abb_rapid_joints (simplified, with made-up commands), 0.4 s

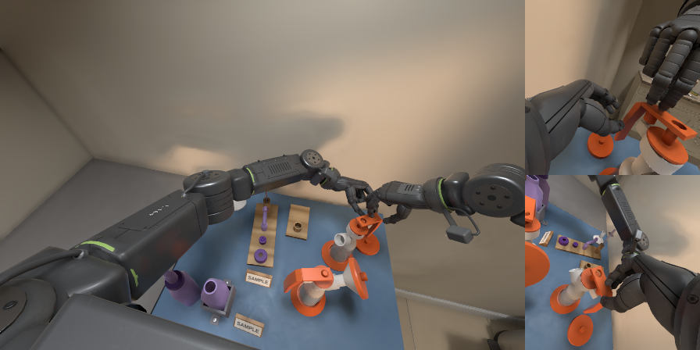R joints 109 69 -121 123 99 -39 -16, 432 -188 233, -1 2 -100, 46 89 2, 19, tips 13 22 104, 20 52 105, 5 55 105, -8 33 55, -18 33 50. L joints 61 0 -79 48 137 -53 -24, 480 -188 174, -70 -55 -47, -57 82 -10, 20, tips 13 -23 105, 20 -55 105, 6 -55 105, -8 -34 55, -18 -33 50. Torso joints 853. Base. Camera 130 16 660, 63 16 -76, 24 -97 0
T_ROB_R: MoveAbsJ [108.8,69.1,-120.5,123.1,99.3,-38.6,-15.9], v10, fine, tool0;
T_ROB_R: g_MoveTo 19.2;
T_ROB_R: Set_thumb [12.6,21.8,104.3];
T_ROB_R: Set_index [20.0,52.0,105.4];
T_ROB_R: Set_middle [5.5,55.1,105.2];
T_ROB_R: Set_ring [-8.1,33.4,55.2];
T_ROB_R: Set_little [-17.9,32.6,49.8];
T_ROB_L: MoveAbsJ [60.9,0.3,-78.6,48.2,136.8,-53.5,-23.6], v10, fine, tool0;
T_ROB_L: g_MoveTo 19.8;
T_ROB_L: Set_thumb [12.7,-22.9,104.7];
T_ROB_L: Set_index [20.4,-55.5,105.4];
T_ROB_L: Set_middle [5.7,-55.1,105.1];
T_ROB_L: Set_ring [-8.5,-33.5,55.4];
T_ROB_L: Set_little [-17.7,-32.9,49.8];
Set_torso [853.2];
Set_base [0.0,0.0,0.0];

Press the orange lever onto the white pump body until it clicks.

T_ROB_R: g_MoveTo 7.0;
T_ROB_R: Set_thumb [12.6,28.1,104.3];
T_ROB_R: Set_index [20.0,47.0,105.4];
T_ROB_R: Set_middle [5.5,47.2,105.2];
T_ROB_R: Set_ring [-8.2,33.1,54.5];
T_ROB_R: Set_little [-17.5,32.7,49.1];
T_ROB_L: Set_thumb [12.5,-22.7,104.7];
T_ROB_L: Set_index [20.4,-55.0,105.4];
T_ROB_L: Set_middle [5.7,-55.2,105.1];
T_ROB_L: Set_ring [-8.5,-33.5,55.3];
T_ROB_L: Set_little [-18.2,-32.9,49.2];
Set_base [0.1,0.1,0.0];
